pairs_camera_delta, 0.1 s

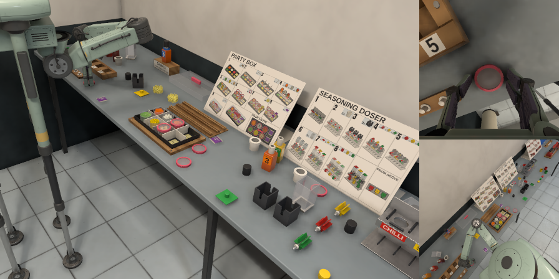R -629 -310 1827, -7 83 55, 28 55 -79, 70. Base. Camera 819, 7 -83 -55

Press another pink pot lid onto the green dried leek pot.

position x=+0 y=+0 z=+0 rotation rx=+0.0 ry=-0.3 rz=+0.4 grip=-30 | base forward=+0 left=+0 turn_left=+0.0
